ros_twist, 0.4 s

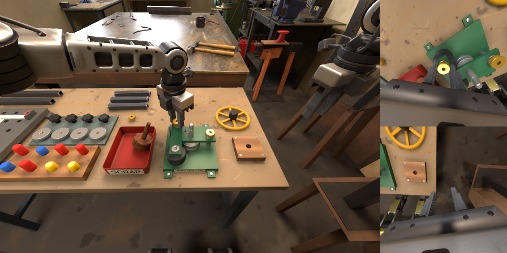R 419 -324 982, 0 0 -100, 29 -96 0, 36. L 485 45 884, 0 0 -100, -70 -71 0, 29. Base. Head 0 46. Camera 121 0 1233, 70 0 -72, 0 -100 0

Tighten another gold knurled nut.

right_twist: {linear: {x: 0.000, y: 0.000, z: 0.000}, angular: {x: 0.00, y: 0.00, z: 0.00}}
right_gripper: {position: 0.036}
left_twist: {linear: {x: 0.000, y: 0.000, z: 0.000}, angular: {x: -0.01, y: -0.01, z: -2.25}}
left_gripper: {position: 0.016}
cmd_vel: {linear: {x: 0.000, y: 0.000}, angular: {z: 0.000}}
head: {pan: 0.00, tilt: 0.00}
